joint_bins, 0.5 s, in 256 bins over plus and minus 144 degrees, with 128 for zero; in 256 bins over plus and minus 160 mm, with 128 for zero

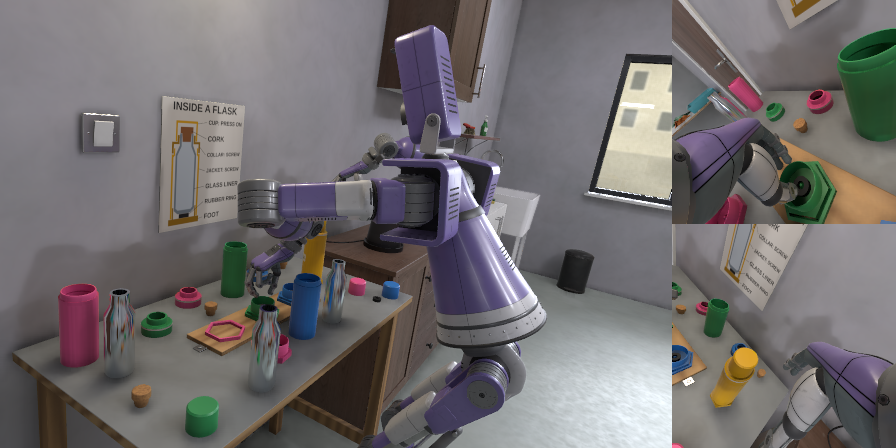R joints 120 78 -78 129 -101 71 -143, 447 -240 295, 0 0 -100, 96 29 0, 96, tips 15 -11 123, 24 105 124, 6 106 125, -10 40 66. L joints 108 40 -109 120 51 -103 145, 438 185 83, 0 0 -100, -50 -87 0, 27, tips 15 -26 125, 23 -68 126, 6 -68 125, -10 -41 65. Torso joints 433. Base. Camera -246 1052 571, 47 -85 -24, -85 -51 13

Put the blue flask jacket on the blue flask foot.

127 122 128 130 123 130 136 228 128 135 129 128 121 129 128 122 128 128 128 128 130 135 129 130 128 129 124 128 128 137 128 128 119 128 128 120 128 128 128 129 128 128 128 128
